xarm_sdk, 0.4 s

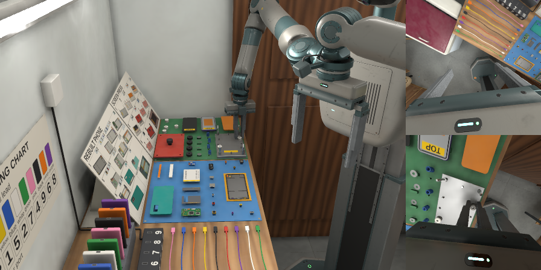R 68 -564 28, 0 0 -100, -89 45 0, 19. L 500 153 426, 0 0 -100, 0 -100 0, 128. Base. Camera 1152 577 843, -54 -70 -46, -79 62 -2
right.set_servo_cartesian([68.5, -563.6, 28.3, -179.9, 0.2, -117.0])
right.set_gripper_position(123)
left.set_servo_cartesian([499.5, 152.7, 425.9, -180.0, 0.1, 0.1])
left.set_gripper_position(850)
base.move(0.0, 0.0, 0.0)

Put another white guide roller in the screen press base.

right.set_servo_cartesian([68.0, -563.3, 26.6, -180.0, 0.2, -117.0])
right.set_gripper_position(223)
left.set_servo_cartesian([499.3, 152.5, 426.0, -180.0, 0.1, 0.1])
base.move(0.0, -0.1, 0.0)
